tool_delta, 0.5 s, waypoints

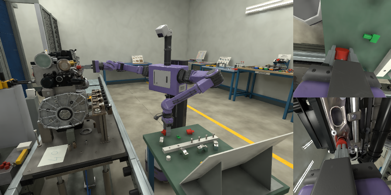R -502 129 1223, -94 -1 -34, 0 100 -1, 3. L 133 570 968, 0 100 0, 25 0 -97, 41. Base. Camera 587, -1 30 95, 100 2 0

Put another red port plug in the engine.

R499496507499501500497 L498500500500500500490 B500500499
